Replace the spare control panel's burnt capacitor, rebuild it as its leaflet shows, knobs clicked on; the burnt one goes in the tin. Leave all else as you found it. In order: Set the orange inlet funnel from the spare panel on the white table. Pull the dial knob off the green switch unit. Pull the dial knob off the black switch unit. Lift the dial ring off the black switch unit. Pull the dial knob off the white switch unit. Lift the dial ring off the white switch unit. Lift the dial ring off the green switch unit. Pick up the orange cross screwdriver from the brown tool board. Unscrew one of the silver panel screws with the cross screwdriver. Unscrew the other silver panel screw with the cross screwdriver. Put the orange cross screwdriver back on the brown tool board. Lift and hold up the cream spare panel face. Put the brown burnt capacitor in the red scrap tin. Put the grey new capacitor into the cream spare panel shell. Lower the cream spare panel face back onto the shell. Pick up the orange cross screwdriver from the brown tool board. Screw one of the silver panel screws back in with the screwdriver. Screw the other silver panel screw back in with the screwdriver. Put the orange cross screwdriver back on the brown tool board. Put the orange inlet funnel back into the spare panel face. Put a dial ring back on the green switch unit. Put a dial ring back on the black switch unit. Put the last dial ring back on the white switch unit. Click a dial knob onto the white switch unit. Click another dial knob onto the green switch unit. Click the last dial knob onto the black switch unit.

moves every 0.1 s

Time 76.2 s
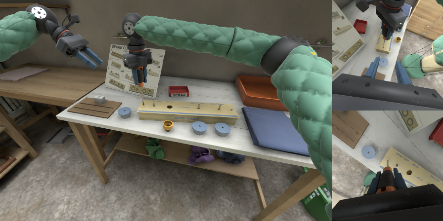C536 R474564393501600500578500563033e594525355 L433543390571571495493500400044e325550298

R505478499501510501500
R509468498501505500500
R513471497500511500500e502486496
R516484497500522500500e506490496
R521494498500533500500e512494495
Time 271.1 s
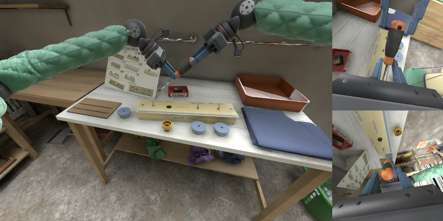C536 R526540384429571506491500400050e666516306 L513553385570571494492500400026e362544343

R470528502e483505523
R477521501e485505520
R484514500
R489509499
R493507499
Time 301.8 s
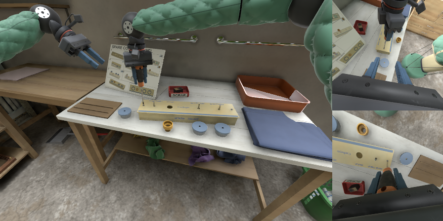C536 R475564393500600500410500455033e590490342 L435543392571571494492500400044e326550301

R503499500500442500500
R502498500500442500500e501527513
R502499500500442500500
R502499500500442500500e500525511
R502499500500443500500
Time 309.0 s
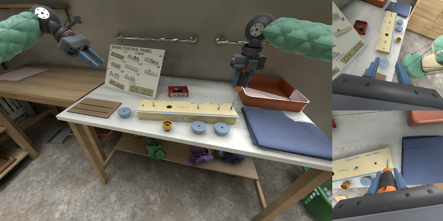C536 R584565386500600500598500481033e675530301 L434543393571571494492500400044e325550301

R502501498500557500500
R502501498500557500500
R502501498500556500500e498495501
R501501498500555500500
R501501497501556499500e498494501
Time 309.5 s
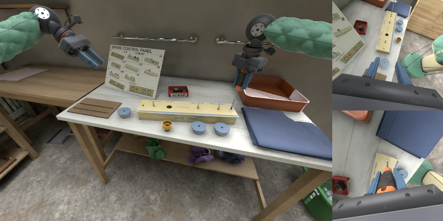C536 R584565385500600499533499405033e675527299 L434543393571571494492500400044e325550301

R501501497501555499500
R501501498500556500500e498495501
R501501498500556500500
R500501498500556500500e497492501
R500501498501556499500
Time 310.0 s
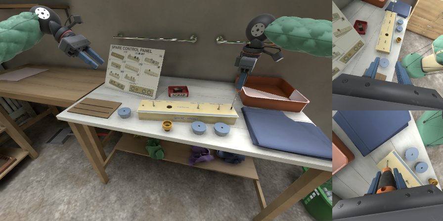C536 R584565385499600499435499424033e675523298 L434543393571571494492500400044e325550301

R500501498500555499500e496493503
R500501499500555500500
R500501499500557500500e496492502
R500501499500555499500
R499501499500555499500e495492504
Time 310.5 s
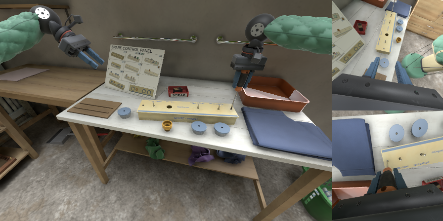C536 R583565385499600500401500516033e674519297 L434543393571571494492500400044e325550301

R500501500500556499500
R500501500500556500500e495491503
R501501500500556500500
R500501500500556499500e494491504
R501501500500551499500
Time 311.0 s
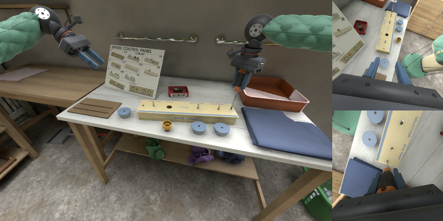C536 R582565385500600500464500593033e673514296 L434544393571571494492500400044e325550301

R501501500500533499500
R501501499500512500500
hold
hold
R501497498500493500500e497499504
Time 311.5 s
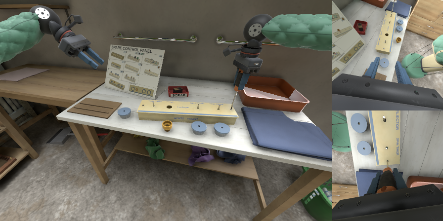C536 R582565385500600500493500600033e672513296 L434544393571571494492500400044e325550301

R501493498500483500500
R501493498500467500500
R501496497500452500500e499508506
R501499497500446500500e499508506
R501498498500446500500
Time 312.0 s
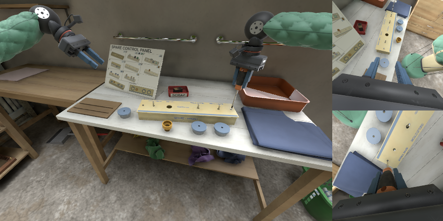C536 R582564385500600500432500573033e673515296 L434543393571571494492500400044e325550301

R502498498500446500500e500510506
R502500498500444500500
R502499498500444501500e499509506
R502499499500444500500
R502498499500444500500
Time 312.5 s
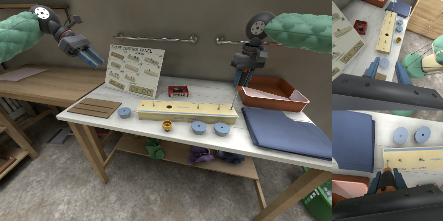C536 R583563384500600500402500479033e674520297 L434543393571571494492500400044e325550301

R502499499500444500500e499511507
R503499500500444500500
R502499500500444500500e498507506
R502500499500445500500
R501498500500444500500e499509506
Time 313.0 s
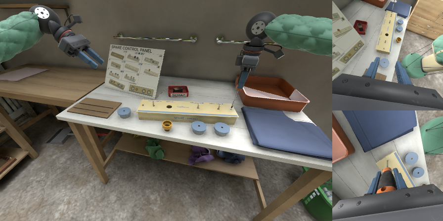C536 R584564385500600500469500405033e675524298 L434543393571571494492500400044e325550301

R501498500500444500500
R501499500500445500500e498506506
R501499501500445500500
R501499501500444500500
R500500500500443501500e497508507
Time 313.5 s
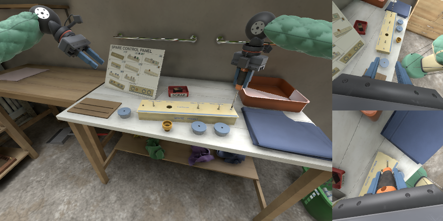C536 R584564386501600500566499425033e675529300 L434543393571571494492500400044e325550301

R500499500500443501500
R499498499500444500500
R499499499500448500500e497507507
R500503500500467500500
R501505499501492500500
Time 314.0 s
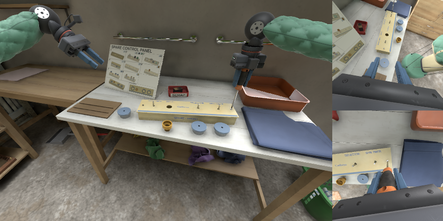C536 R583564386500600500600500506033e675531301 L434543392571571494492500400044e325550301

R501504498501521500500
R502502499500543500500e499497501
R502502499500554500500
R502502498500556500500
R502502498500555500500e499495500
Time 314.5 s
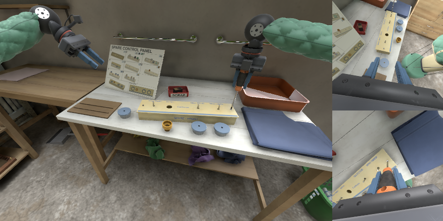C536 R584565386500600500580500439033e675530301 L434543393571571494492500400044e325550301

R502502498500555500500
R501502498500555500500
R501502497500555500500e498495501
R501502497501555500500
R501502497501555500500e497493501
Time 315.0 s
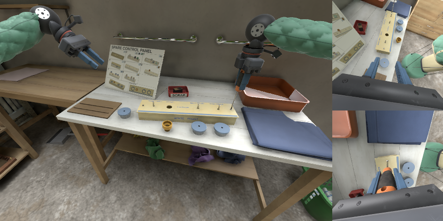C536 R584565385500600500491500400033e675526299 L434544393571571494492500400044e325550301

R500502498500557500500
R500502499500556500500
R500502499500556500500e497494502
R500502498500555500500
R500502498501556500500e496492502
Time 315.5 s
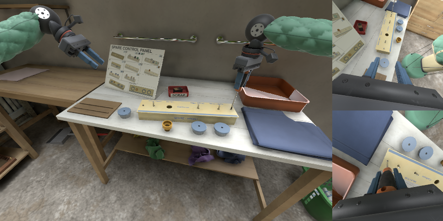C536 R583565385500600500410500456033e675522298 L434543393571571494492500400044e325550301

R499502499500556500500
R500502499500557500500
R500502500500555500500e496494503
R500502500500555500500
R500502500500556499500e495491503
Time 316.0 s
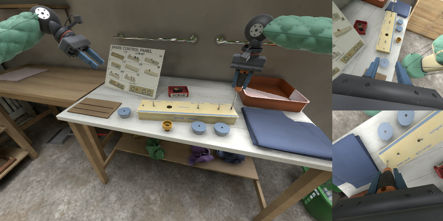C536 R583565385500600500415500553033e674518297 L434543393571571494492500400044e325550301

R500502500500556499500
R500502500500556500500e495491503
R501502500501553500500
R501502499501536500500
hold
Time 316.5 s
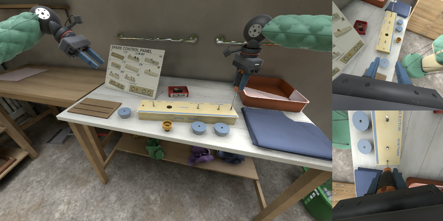C536 R582565385500600500490500599033e673514297 L434544393571571494492500400044e325550301

R501501499500503500500
hold
R501501499500500500500
R501498499500494500500
R501494499500486500500
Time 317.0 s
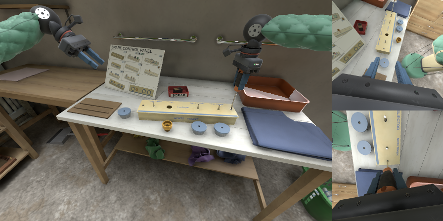C536 R582565385500600500489500599033e673514297 L434544393571571494492500400044e325550301

R501493498500470500500e498502504
R501495497500454500500e499504504
R501498497500446500500e500510506
R502499497500445501500
R502499498500444501500e500511506
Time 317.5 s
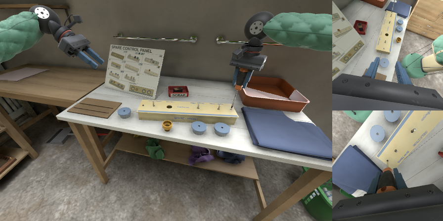C536 R583564385500600500420500560033e674517297 L434543393571571494492500400044e325550301

R502499498500444500500
R501499498500444500500e499508506
R502499498500443500500
R502498499500445500500
R502499499500445500500e499509506
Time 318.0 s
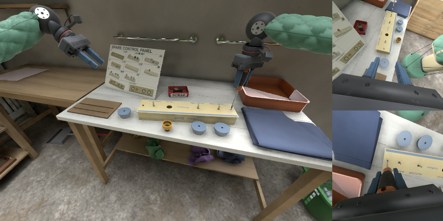C536 R583564384500600500408500460033e675522298 L434543393571571494492500400044e325550301

R503499500500445500500
R502499500500444500500e499509506
R502500500500444500500
R501499500500444500500e499509506
R501499500500444500500
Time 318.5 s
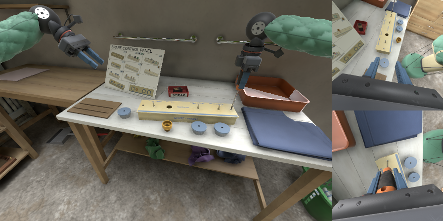C536 R584564385500600499488499401033e675526299 L434543393571571494492500400044e325550301

R501498501501445500500e498507506
R501499500500444500500
R500498500500445500500e497507507
R500499500500445500500
R500499500500444501500e497507507
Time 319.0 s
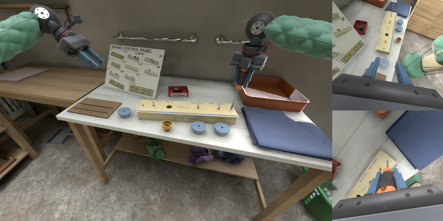C536 R584564386501600500579499439033e675529301 L434543392571571494492500400044e325550301

R500499500500443501500
R500499500500447500500e497507507
R500503499500466500500
R500505499500489500500
R501504499500518500500
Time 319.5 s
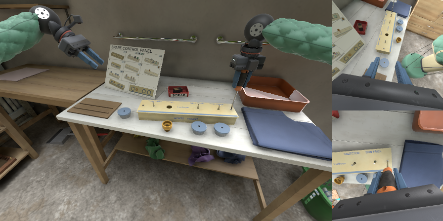C536 R583565386500600500600500506033e675533302 L434544392571571494492500400044e325550301

R502502498501542500500e498496501
R502502498501552500500
R502502498500556500500
R502502499500555500500e498496502
R502502498500556500500
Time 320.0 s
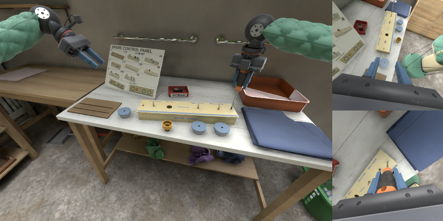C536 R584565386500600500567500426033e675530301 L434543393571571494492500400044e325550301

R501502498500555500500e499495500
R501502497501556500500
R501502497501557500500e498496501
R501502498500555500500
R500502498500556500500e497493502
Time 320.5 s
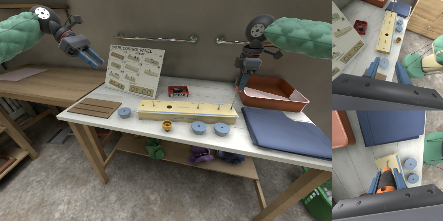C536 R584565385500600500472500404033e675527299 L434543393571571494492500400044e325550301

R500502498500556500500
R500502498500555500500e497494502
R500502499500556500500
R499502499500556500500e497494502
R499502499500556500500
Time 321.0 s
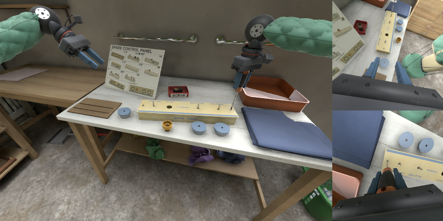C536 R583565385500600499403500474033e675522298 L434543393571571494492500400044e325550301

R499502499501555500500e496492502
R500502499501556500500
R500502500500555500500
R500502500500556500500e495493504
R500502500500555500500
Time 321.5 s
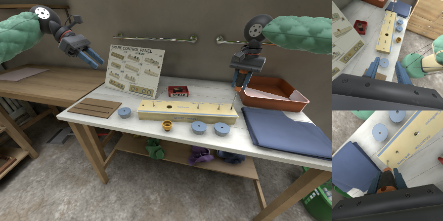C536 R582565385500600499427500568033e674518298 L434543393571571494492500400044e325550301

R500502500501555500500e496492502
R501502500500555500500
R501502500500538500500
R501502499500516500500
hold
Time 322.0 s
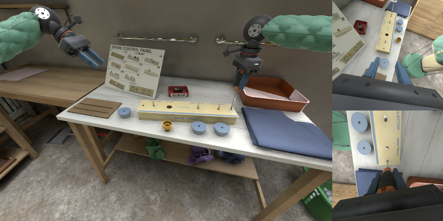C536 R582565386500600499492501600033e673515297 L434544393571571494492500400044e325550301

hold
R501497499500494500500
R501493498500484500500e497499504
R501493498500468500500e499502503
R501496497501453501500e500507504
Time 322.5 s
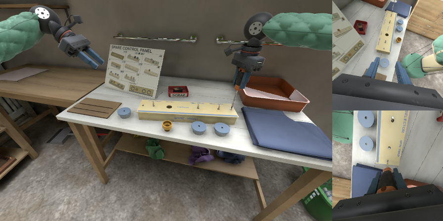C536 R582564385500600500466501594033e673514297 L434543393571571494492500400044e325550301

R502499497500446501500e500511506
R502499498500444500500
R502499498500444500500e499511507
R502499498500445500500
R502498498500444500500e499509506
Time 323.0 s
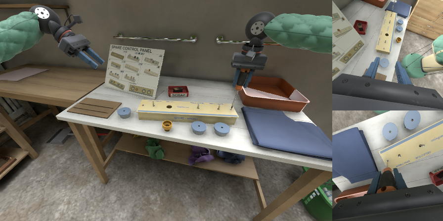C536 R583564385500600500402500519033e674520297 L434543393571571494492500400044e325550301

R502499499500445500500
R502499499500444500500e499508506
R502500499500443500500
R502499499500445500500e498509507
R502499500500445500500
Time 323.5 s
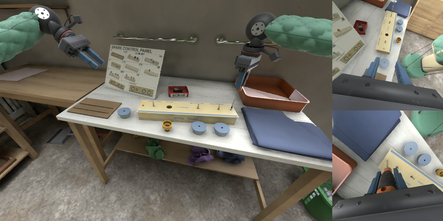C536 R584564385500600500434500425033e675524298 L434544393571571494492500400044e325550301

R502498500500446500500e498508506
R502499500500445500500
R501498500500444500500e497506507
R501499500500444500500
R500499500500445500500e498509507
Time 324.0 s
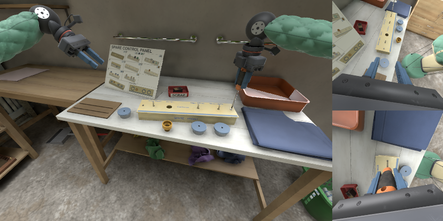C536 R584564385501600500530499405033e675528300 L434543392571571494492500400044e325550301

R500500501500444501500
R500499501500444501500e497507507
R500499500500445500500
R499498499501443500500e497506506
R499500499500447500500
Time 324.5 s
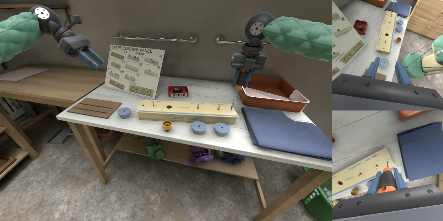C536 R583564386500600500598500479033e675531301 L434543392570571494492500400044e325550301

R500502499500468500500
R501505499500493500500
R502504499500521501500e499501502
R502502499500543500500e499496501
R502502498500553500500
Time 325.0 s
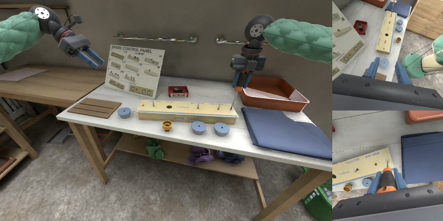C536 R583566386500600500597500476033e675532301 L434543393571571494492500400044e325550301

R502502498500555500500e498496501
R502502498500555500500
R501502498500555500500
R501502498500556500500e498494501
R501502498500555500500
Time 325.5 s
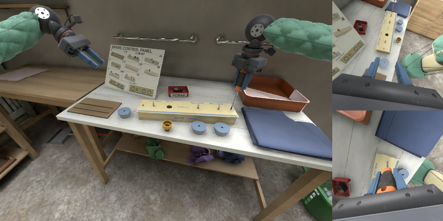C536 R584565385500600499530499405033e675529300 L434543393571571494492500400044e325550301

R501502497501555500500
R501502497501555500500e498496501
R500502498500555500500
R500502498500555500500e497494502
R500502499500555500500
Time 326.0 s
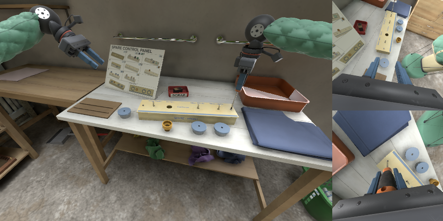C536 R584565385500600500435500424033e675525299 L434543393571571494492500400044e325550301

R500502499500556500500e497494502
R500502499500557500500
R500502499501557500500e497494502
R500502499501555500500
R500502499500554500500e495491503
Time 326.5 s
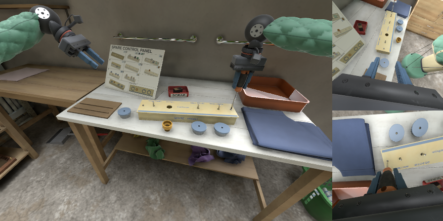C536 R583566385500600500401500517033e675522298 L434543393571571494492500400044e325550301

R500502500500555499500
R500502500500556499500
R500502500500556500500e495494504
R501502500501555500500
R501502500501554500500e495492503
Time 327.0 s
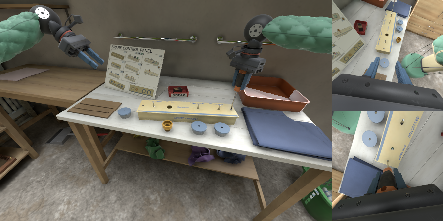C536 R583565385500600500462500593033e673517297 L434543393571571494492500400044e325550301

R501502500500535500500
hold
hold
hold
R501497498501494500500
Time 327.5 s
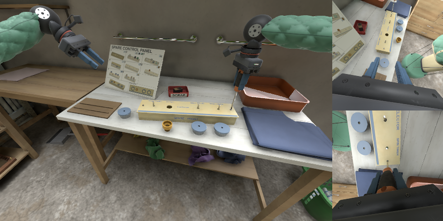C536 R582566386500600499492501600033e673515297 L434543393571571494492500400044e325550301

R501493498501485500500
R501493498500468500500
R500496497500453500500e498507507
R501499497500446500500e498506506
R502499498500445500500
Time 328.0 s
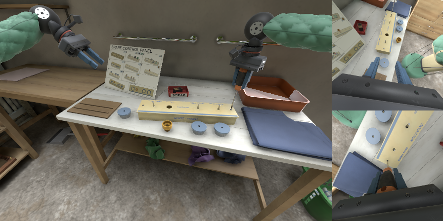C536 R582564385500600500432500573033e674517297 L434543393571571494492500400044e325550301

R502499498500445500500
R502499498500444500500e499511507
R502499499500444500500
R502499499500443500500e498509507
R502499499500444500500
